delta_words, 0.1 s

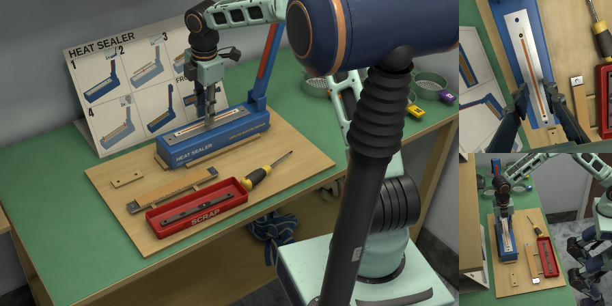R -46 929 1199, 1 100 0, 56 0 -83, 29. Camera 1806, 1 66 75, 100 -2 0

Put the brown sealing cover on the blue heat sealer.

R left 13 up 14 near 26 tipaway 0 open 14
